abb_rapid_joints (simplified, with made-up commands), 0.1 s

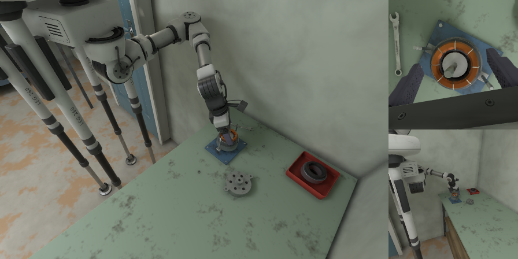R joints -74 99 96 133 113 76 -85, 673 81 95, 39 15 -91, 35 -94 -1, 92. Torso joints 631. Base. Camera 751 -406 624, -29 61 -74, 90 44 1
MoveAbsJ [-73.9,98.6,96.1,133.4,113.0,76.5,-84.6], v10, fine, tool0;
g_MoveTo 91.7;
Set_torso [631.0];
Set_base [0.0,0.0,0.0];

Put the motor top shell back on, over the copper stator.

MoveAbsJ [-74.0,101.6,89.5,132.5,105.6,77.9,-80.9], v300, fine, tool0;
Set_base [0.1,-0.1,0.0];
